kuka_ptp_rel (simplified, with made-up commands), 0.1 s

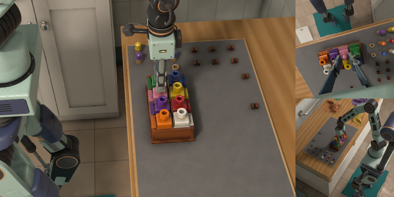R joints 25 24 28 123 -19 37 16, 428 -5 125, 1 0 -100, -1 100 0, 29. Torso joints 416. Base. Camera 333 -857 1037, 5 65 -76, 100 -8 0

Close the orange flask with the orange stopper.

PTP_REL {A1 0.09, A2 -1.48, A3 0.82, A4 -0.62, A5 1.36, A6 1.94, A7 -0.50}
